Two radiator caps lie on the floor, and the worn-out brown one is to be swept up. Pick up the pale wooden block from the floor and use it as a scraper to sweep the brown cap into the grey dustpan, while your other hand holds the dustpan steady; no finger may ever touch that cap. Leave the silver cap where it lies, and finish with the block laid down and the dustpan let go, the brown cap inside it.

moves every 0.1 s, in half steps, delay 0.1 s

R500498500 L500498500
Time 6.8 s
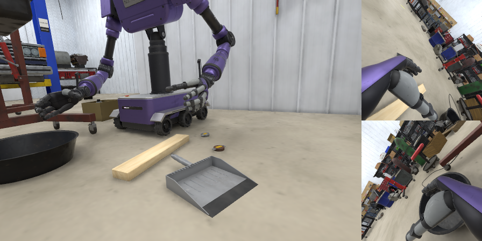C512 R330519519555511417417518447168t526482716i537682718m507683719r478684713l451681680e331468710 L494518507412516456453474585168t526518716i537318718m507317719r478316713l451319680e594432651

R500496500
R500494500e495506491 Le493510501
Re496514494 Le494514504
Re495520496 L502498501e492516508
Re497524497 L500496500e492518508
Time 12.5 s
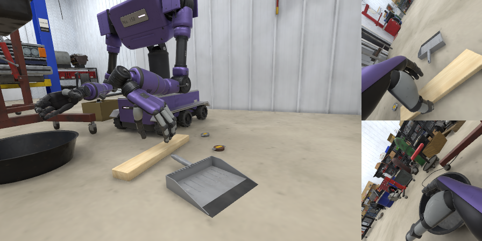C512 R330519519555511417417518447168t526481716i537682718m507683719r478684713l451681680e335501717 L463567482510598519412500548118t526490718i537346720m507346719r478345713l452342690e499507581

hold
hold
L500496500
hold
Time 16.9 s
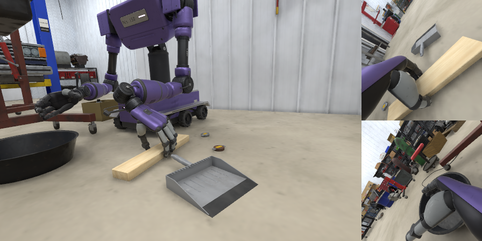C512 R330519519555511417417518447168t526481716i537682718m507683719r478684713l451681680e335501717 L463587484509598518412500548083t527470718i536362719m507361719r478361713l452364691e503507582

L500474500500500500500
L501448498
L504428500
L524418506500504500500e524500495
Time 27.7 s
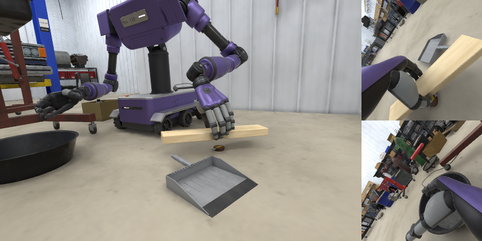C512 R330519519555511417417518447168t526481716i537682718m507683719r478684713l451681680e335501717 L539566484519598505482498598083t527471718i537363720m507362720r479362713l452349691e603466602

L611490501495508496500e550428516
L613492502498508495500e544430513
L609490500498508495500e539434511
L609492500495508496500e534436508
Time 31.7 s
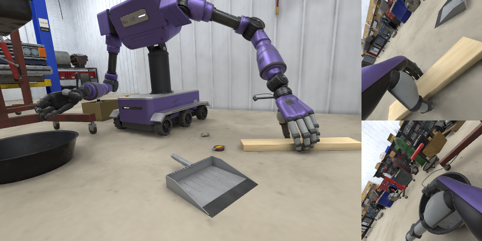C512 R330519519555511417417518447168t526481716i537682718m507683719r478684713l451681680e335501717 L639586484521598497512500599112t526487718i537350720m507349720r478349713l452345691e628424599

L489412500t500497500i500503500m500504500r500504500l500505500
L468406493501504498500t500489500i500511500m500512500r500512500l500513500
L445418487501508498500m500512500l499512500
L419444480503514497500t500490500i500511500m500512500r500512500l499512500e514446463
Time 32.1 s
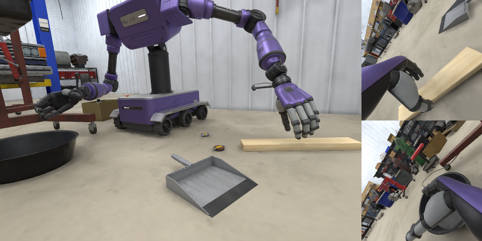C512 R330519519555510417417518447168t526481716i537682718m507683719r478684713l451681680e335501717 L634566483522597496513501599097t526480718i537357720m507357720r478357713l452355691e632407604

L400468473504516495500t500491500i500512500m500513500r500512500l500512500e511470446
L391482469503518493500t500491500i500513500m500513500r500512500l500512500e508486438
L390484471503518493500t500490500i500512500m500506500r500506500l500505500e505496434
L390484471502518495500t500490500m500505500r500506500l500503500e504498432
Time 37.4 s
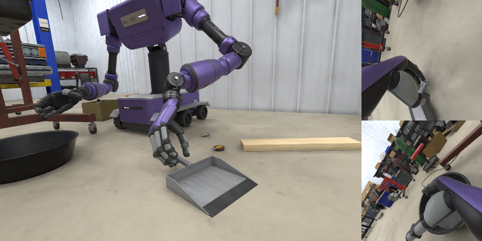C512 R330519519555511417417518447168t526481716i537682718m507683719r478684713l451681680e335501717 L491580443543586475577479561056t526459717i537377720m507377719r479376713l452373691e585471540

Li500506500m500505500r500506500l500505500
Lt500497500i500506500m500505500r500506500l500505500
Lt500497500i500506500m500505500r500506500l500505500
Lt500497500i500506500m500505500r500506500l500505500
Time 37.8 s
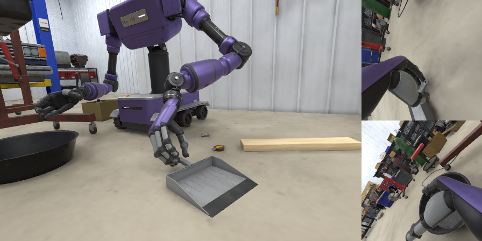C512 R330519519555511417417518447168t526481716i537682718m507683719r478684713l451681680e335501717 L491580443543587475577479561045t526455717i537384720m507383719r479384713l452379691e585471540

Lt500497500i500506500m500505500r500506500l500505500
Lt500496500i500506500m500505500r500506500l500505500
Lt500496500i500506500m500505500r500506499l500505500
Lt500496500i500500499m500505500r500506499l500505500
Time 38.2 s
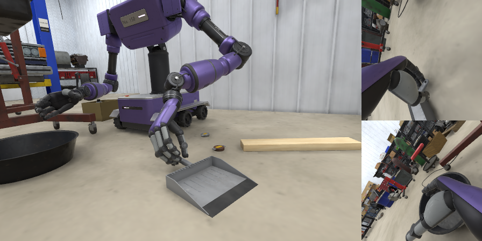C512 R330519519555511417417518447168t526481716i537682718m507683719r478684713l451681680e335501717 L491580443543587475577479561034t526451717i537391720m507390719r479392713l452385691e585471540

Lt500496500m500505500r500505500l500505500
Lt500496500i500498500m500505500r500504500l500505500
Lt500496500i500499500m500505499r500504500l500505500
Lt500495500i500499500m500501499r500505500l500505500
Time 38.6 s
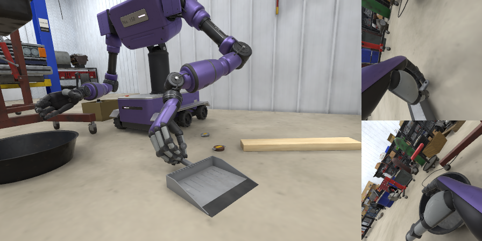C512 R330519519555511417417518447168t526481716i537682718m507683719r478684713l451681680e335501717 L491580443543587475577479561025t527445717i537392719m507397720r479399713l451393691e585471540

Lt500496500i500499500r500505500l500505500
Lt500495499i500502500m500502500r500498500l500501500
Lt501482494i499510497m500506498
Lt503470489i499516495m500510496
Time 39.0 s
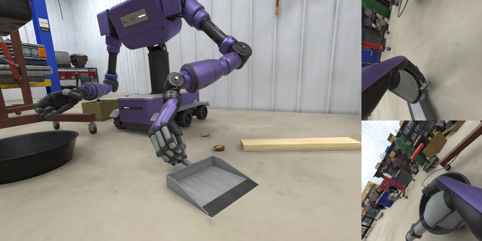C512 R330519519555511417417518447168t526481716i537682718m507683719r478684713l451681680e335501717 L491580443543587475577479561021t527442718i537392719m507397719r479402713l451397691e585471540

Lt503467488i499516495m500511495
Lm500513495
Lr500501500
Li500516495
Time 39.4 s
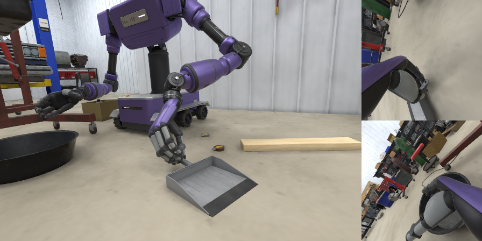C512 R330519519555511417417518447168t526481716i537682718m507683719r478684713l451681680e335501717 L491580443543587474577480560017t527439717i536395718m506398719r479400713l451396691e585470540

hold
hold
hold
L492488503
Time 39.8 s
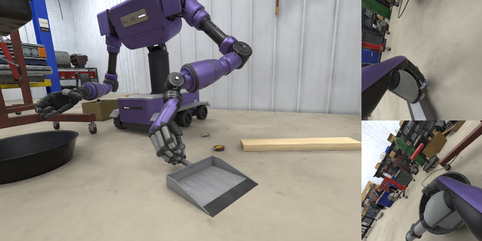C512 R330519519555511417417518447168t526481716i537682718m507683719r478684713l451681680e335501717 L491580443543587474577480560017t527439717i537395719m506398719r479401713l451396691e585470540

L480480506500496500500
L448480514500488500500
L420490522501480498500
L405494528500478496500
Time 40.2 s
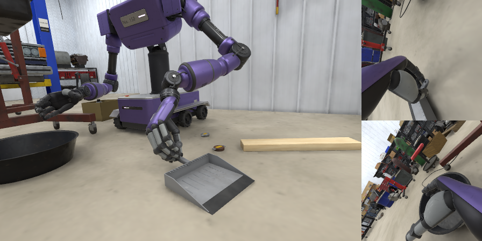C512 R330519519555510417417518447168t526481716i537682718m507683719r478684713l451681680e335501717 L486577444542587476575481563016t527438716i537395719m506398720r479401713l451396691e582473541

L399492530499478497500e382574505
L401492537499478497500e383564507
L407494546499476497500
L414494556498476499500
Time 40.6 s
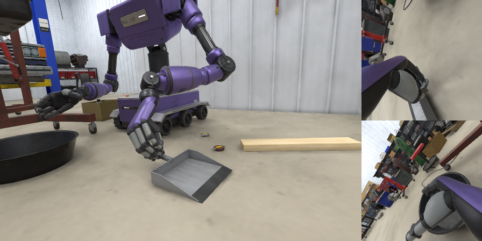C512 R330519519555511417417518447168t526481716i537682718m507683719r478684713l451681680e335501717 L463577453547587486560480577016t527438716i537394719m506398720r479401713l451396691e554492546

L423496565500474500500
L438498575501472498500t501470489i499517494
L453498586501472498500
L476498594501474498500e443526549
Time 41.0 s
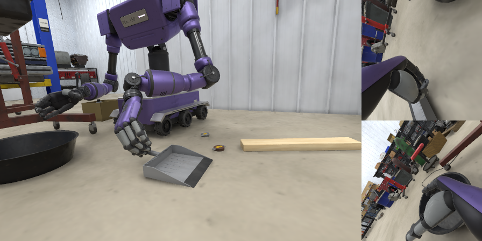C512 R330519519555511417417518447168t526481716i537682718m507683719r478684713l451681680e335501717 L450577466549587495544481587016t527438716i537395719m506398720r479401713l451396691e539499553

L497500597502474496500e462520551
L517502595502476495500e478516556
L531504593504478495500e492512558
L541504586504478495500m502514494e502508555
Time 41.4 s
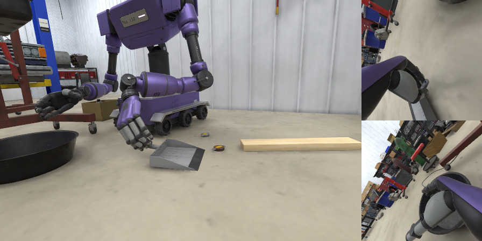C512 R330519519555510417417518447168t526481716i537682718m507683719r478684713l451681680e335501717 L449577489548588504525482595016t527439716i537395719m506398720r479401713l451396691e535504570

L538506578504480495500e501506548
L527510553504486495500
L517518527t500477493i499512496m500510496
L507512510t500492498i500504499m500503499
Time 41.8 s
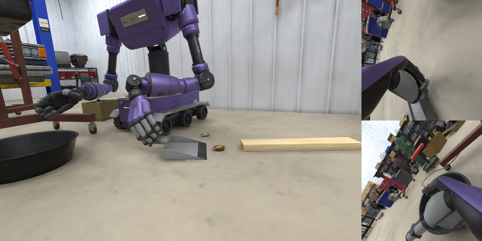C512 R330519519555510417417518447168t526481716i537682718m507683719r478684713l451681680e335501717 L455578503547588509514482597016t527439716i537395719m508398719r479401713l451396691e538504578

L503504503504498495500t500501500i500499500m500499500r500499500l500499500
Lt500501499i500498500m500498500r500497500l500497500
Lt500502499i500497500m500497500r500496500l500496500
Lt500503500i500496500m500496500r500495500l500495500
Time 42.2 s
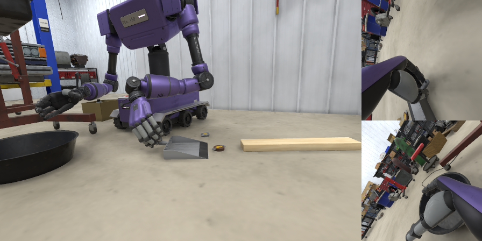C512 R330519519555511417417518447168t526481716i537682718m507683719r478684713l451681680e335501717 L456580504549587511512480597021t527441717i537393719m507396720r479400713l451395691e537504579

Lt499513501i500487501m500485500r500486500l501486500
Lt499514501m500486500r500486500l501486500
Lt499510501i500493501r500487500l500488500
Li500499500
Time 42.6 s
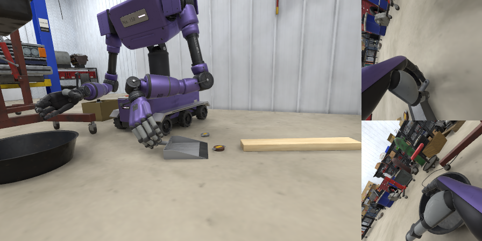C512 R330519519555511417417518447168t526481716i537682718m507683719r478684713l451681680e335501717 L456580504549586512512480597048t526454717i537380720m507381720r478384713l452380691e537504579

hold
Ll500499500
hold
hold
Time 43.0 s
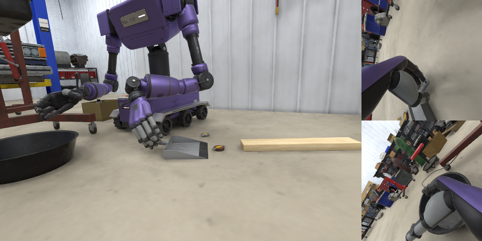C512 R330519519555511417417518447168t526481716i537682718m507683719r478684713l451681680e335501717 L456580504549586512512480597050t526456718i537380720m507380720r478380713l452376691e537504579

hold
hold
hold
L498498499
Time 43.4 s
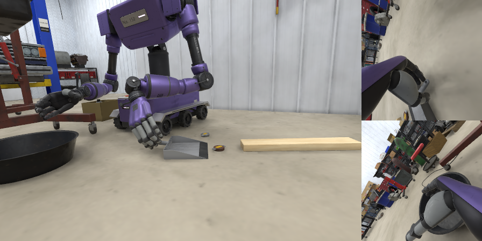C512 R330519519555511417417518447168t526481716i537682718m507683719r478684713l451681680e335501717 L456580504549586512512480597050t526456718i537380720m507380720r478380713l452376691e537504579

hold
hold
hold
R507498499500498500500t500508501i500492501m500492500r500492500l500494503 L498484499
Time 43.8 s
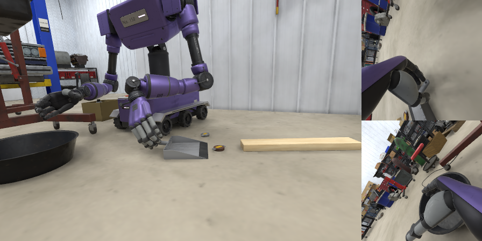C512 R330519519555511417417518447168t526481716i537682718m507683719r478684713l451681680e335501717 L456580504549586512512480597050t526456718i537380720m507380720r478380713l452376691e536505578

R516500498501496503500t500511501i500488501m500488500r500488500l500491505 L496464500
R530500496502494505500t500512501i500487500m500488500r500488500 L492434499
R545502496503492508500t500513500i500489500m500488500r500488500l500495502 L495414498t500503500i500496500m500497500r500496500l500497500
R558504493502488510500t500513500i500488500m500488500r500488500l501492504 L516408494t500512500i500488500m500488500r500488500l500488500e500498476
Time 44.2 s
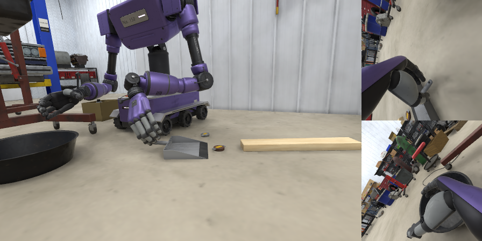C512 R335520518558513419418516445148t527495718i537667719m507670719r478671713l451672685e334501716 L455570504548587511513481597050t526456718i537380720m507380720r478379713l452376691e536505578

R567506492503486512500t500512500i500488500m500488500r500488500 L544416493501498498500t500520500i500481500m500481500r500482500l501484500e525492478
R572508490506486511500t500512500i500489500m500488500r500488500l500495502 L578446491501498498500t500524500i500476500m500478500r500480500l500477500e556486492
R574504491506486511500t500512500i500488500m500488500r500488500l500490504 L601474490499498497500t500522500i500478500m500478500r500479500l501483501e579480504
R572506490505484513500t500511500i500488500m500488500r500488500l500483503 L611490490499498497500r500484500
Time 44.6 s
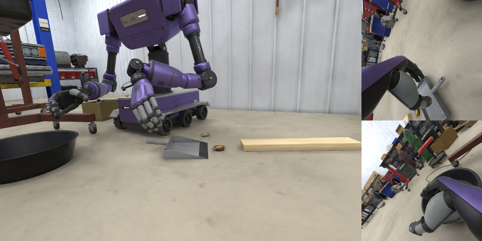C512 R350522516563520425423511438115t527511718i537652719m507654719r478654713l452664688e333501713 L466555502547588510513482598098t526480718i537355720m507357720r478357713l452351692e550501577

R571508492503484512500t500510500i500488500m500488500r500488500l500481502 L611490490497498497500
R569510491503484512500t500509500i500488500m500488500r500488500 L611492490497498497500l499495499
R571512492505484513500t500509500i500488500m500488500r500488500l500489500 L611494490495498498500e592454514
R572512490506484511500t500509500i500488500m500488500r500488500l500487500 L611494490e592448514
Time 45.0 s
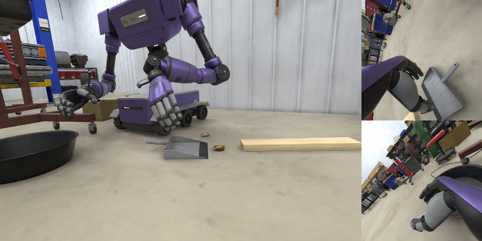C512 R364525515568527432428507430090t527523718i537638719m507640719r478640713l452644691e332501709 L487553500546588509513483598118t526490718i537346720m507346720r478345713l453345692e567494581

R572512490506484511500t500509500i500489500m500488500r500488500l500488500 L609496491495498498500e586444518
R571514492505484513500t500510500i500495500m500495500r500495500l500495500 L609498491495498498500e582440521
R569516491503484512500t500509500i500497500m500495500r500496500l500496500 L611498492493500497500e578436521
R570516489503484512500t500506499i500495499m500497499 L611500490
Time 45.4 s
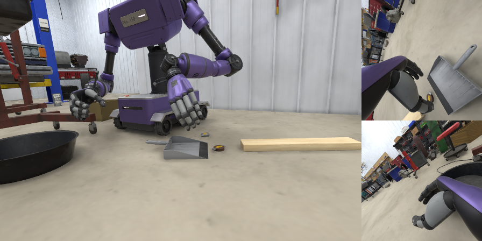C512 R380529513573536442436503423064t527535718i536624719m507626719r478626713l452630691e330501702 L511553497545589507513486598118t526490718i537346720m507346720r478345713l452344691e589480587

R570518489506486511500t500501500i500499500m500498500 L609502491495498498500
R569518491506486511500t500505500i500497500m500499500e490496449 L609502491493498497500
R569520491505486513500t501514498i500494499m500497500 L611502492493498497500
R569522491505486513500t499500500i500501500m499500500 L611506492493500497500e551430529
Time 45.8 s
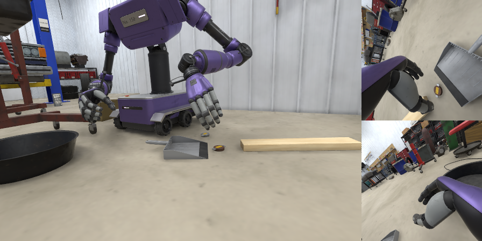C512 R398534511575545452446501416053t527542717i536621719m507623719r478624713l452627691e330501691 L537553494544590504513489599118t526490718i537346720m507346720r478345713l452344691e610457596

R569522491503484512500m500501500 L611508492493498497500e544434528
R569522491504486511500t499492501 L611508490493498497500e534442532
R568522491504486511500 L611510492492498499500e526448535
R568524491505486513500 L611512492e521454531
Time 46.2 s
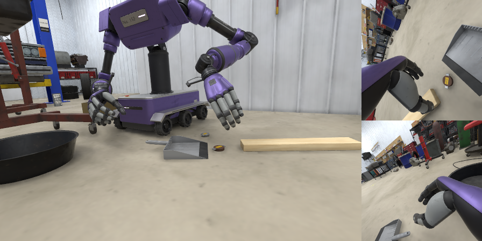C512 R414540510576552462456499410056t526541717i536622719m507623719r478624713l452627691e331501681 L561555492543590502513492599118t526490718i537346720m507346720r478345713l452344691e620440604

R566526490505486513500 L610512494493498497500e516460529
R569524491503486512500 L610512494493498497500e511466529
R567526492504488511500 L610514494492500499500e507470529
R565530492505488513500 L611518492492498499500e506476522
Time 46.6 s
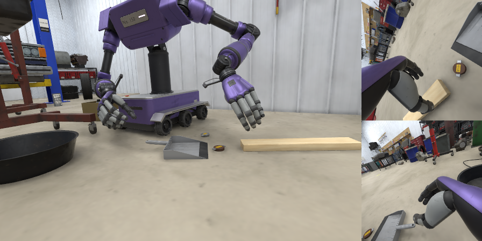C512 R427546508575559470465498406056t526541717i536622719m507623719r478624713l452627691e332501672 L581557490543590500513494599118t526490718i537346720m507346720r478345713l452344691e624431609

R568528491503488512500 L611518492
R568530491503488512500 L608520493495498498500
R566530490503488512500 L608518493492500499500
R564528489503488512500 L610520494492500499500e497500512
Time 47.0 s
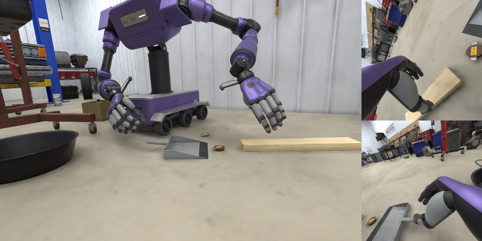C512 R443555506572567481476499403056t526541717i536622719m507623719r478624713l452627691e339499658 L608561487542591497513497599118t526490718i537346720m507346720r478345713l452344691e627422614

R563528491504490511500 L607522495492498499500e498502504
R555526494504492511500 L604522493e497508501
R545522496502494510500 L594520496495498498500e496514500
R532512497501496507500 L570514496
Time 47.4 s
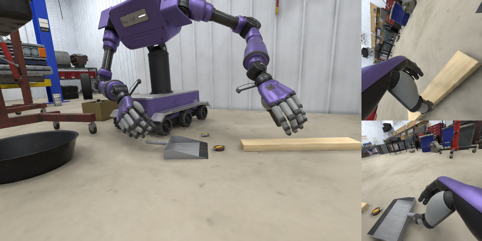C512 R455561505568572489483500401056t526541717i536622719m507623719r478624713l452627691e344497649 L628565485541591494513500599118t526490718i537346720m507346720r478345713l452344691e627420613

R519506497500498504500 L545508498
L520504500497498497500
R502500501
hold
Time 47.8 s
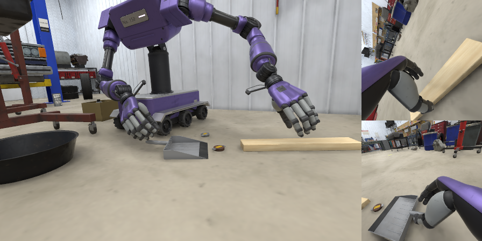C512 R459564505566575491486500401056t526541717i536622719m507623719r478624713l452627691e348497646 L639567484540591493513502599118t526490718i537346720m507346720r478345713l452344691e627420613

hold
hold
hold
R502496501
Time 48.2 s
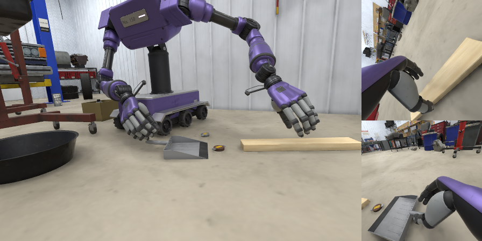C512 R459564505566575491486500401056t526541717i536622719m507623719r478624713l452627691e348497646 L639568484542591493512502599118t526490718i537346720m507346720r478345713l452344691e626422614

hold
hold
hold
R504506500500498500500e487488479 L502510501
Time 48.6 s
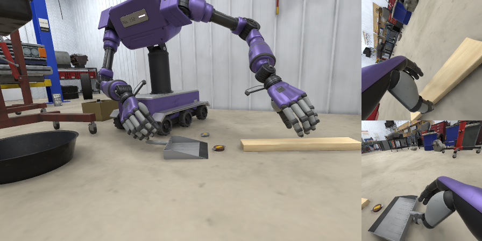C512 R459563505566575491486500401056t526541717i536622719m507623719r478624713l452627691e348497646 L639568484542591493512502599118t526490718i537346720m507346720r478345713l452344691e626422614

R508516497e485484469 L503522499
R511530494e490482463 L504542500
R514538493500498500500e494480458 L504552500
R510536493e495480461 L502552501
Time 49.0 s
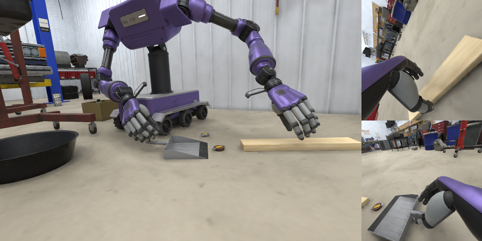C512 R461567504566575491487500401056t526541717i536622719m507623719r478624713l452627691e346494642 L639573484542591493512502599118t526490718i537346720m507346720r478345713l452344691e625426613

R503530497e493480466 L502540501
R501526498e497486477 L499530502
R500526500e502490481 L499528502
R499522502500500500500 L500524500
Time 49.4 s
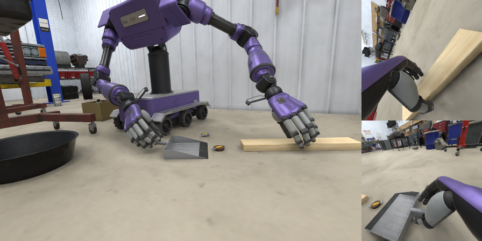C512 R463576503566574492488500401056t526541717i536622719m507623719r478624713l452627691e345491635 L640583484542591493512502599118t526490718i537346720m507346720r478345713l452344691e621436612

R497516501 L500520500
L500510500
hold
hold
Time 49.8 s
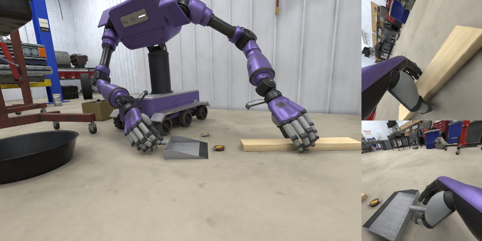C512 R463579503567574492488500401056t526541717i536622719m507623719r478624713l452627691e346491634 L640587484542591493512502599118t526490718i537346720m507346720r478345713l452344691e619439612

R502500501t500504500i500496500m500496500r500496500l500496500 Lt500497500i500503500m500504500r500504500l500503500
Rt500505500r500495500l500495500 Lt500496500m500505500r500505500l500504500
Ri500495500m500496500r500495500l500495500 Li500504500m500505500r500505500l499502499
Rt500504500i500496500m500496500r500495500l500495500 Lt500496500i500504500m500505500r500505500
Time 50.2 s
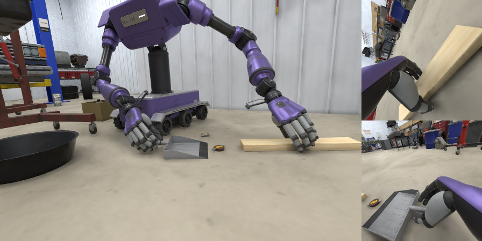C512 R463579503566574492488500401050t526544717i536619719m507620719r478621713l451624691e346491634 L640587484542591493512502599113t526488718i537348720m507349720r478348713l453351693e619439612

Rt500503500i500496500m500496500r500495500l500495500 Li500504500m500505500r500505500l499497498
Rt500503500i500495500m500496500r500495500l500495500 Lt500497500i500504500m500505500r500505500l500503499
Rt500504500i500496500m500496500r500495500l500495500 Lt500496500i500504500m500506500r500505500l500506500
Ri500495500m500496500r500495500l501495500 Lt500496500i500504500m500506500r500505500l500505500
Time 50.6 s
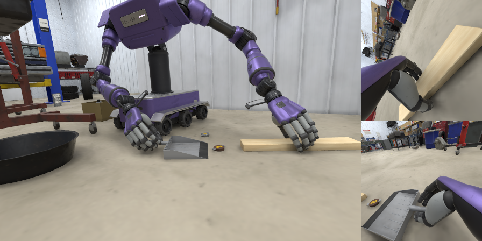C512 R463579503566574492488500401039t526548717i536613719m507615719r478614713l451617691e346491634 L640587484542591493512502599102t526483718i537354720m507356720r479355713l452351691e619439612

Rt500504500i500495500m500496500r500495500l501495500 Lt500496500i500504500m500506500r500505500l500506500
Rt500504500i500495500m500496500r500495500l500495500 Lt500496500i500504500m500506500r500505500l500506500
Rt500504500i500495500m500496500r500495500l500495500 L499500502t500496500i500505500m500501500r500505500l500505500
Rt500504500i500495500m500496500r500495500l500495500 L499500502t500496500i500505500m500500499r500505500l500506500
